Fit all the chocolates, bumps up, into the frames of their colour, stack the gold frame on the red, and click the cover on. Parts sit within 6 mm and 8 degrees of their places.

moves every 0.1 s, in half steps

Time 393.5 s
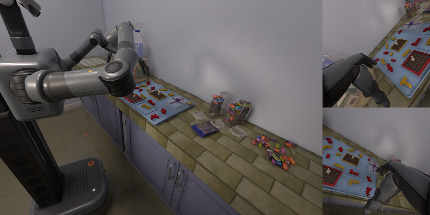C533 R469579452500600500590500543096t517487622i529606624m506607625r482607621e469549356 L417591536501600500410501456096t517513622i529394623m506393625r482393621e325600518

hold
Lm500502500
Lm500519499r501511501
Lm500544486r504542495
Li500501500m500555464r505562468
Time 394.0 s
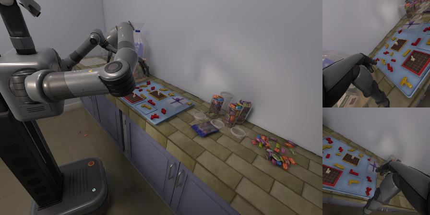C533 R469579452500600500590500543096t517487622i529606624m506607625r482607621e469549356 L417591536501600500410501456085t517513622i529394624m506428617r485424620e325600518

Lm500540458r503550450
Lm500517470r501523458
Lr500504480
Lm500501494r500501493
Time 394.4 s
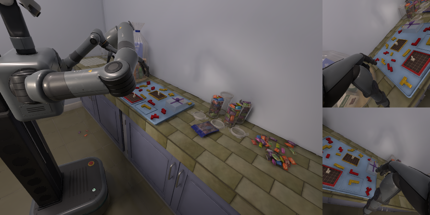C533 R469579452500600500590500543096t517487622i529606624m506607625r482607621e469549356 L417591536501600500410501456071t517513622i529395624m506456579r487461571e325600518

Li500501501m500500495r500499495
L506506502500492500500t500494502i499511502
L516518505500482500500t500489502i499517500
L530536510502464501500t500488501i499513498
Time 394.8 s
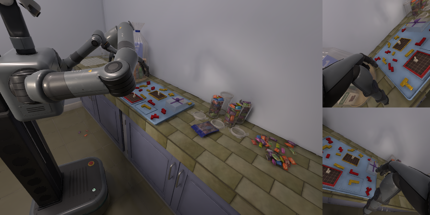C533 R469579452500600500590500543096t517487622i529606624m506607625r482607621e469549356 L419593537501600500415500448056t517505624i528410625m506456575r487460567e326600518

L545554516500446503500t500489499i499510492
L556566518502436501500t500490494i499510486
L560568519503432500500t500488487i500508489
L562572520501428498500t500489485i500503493
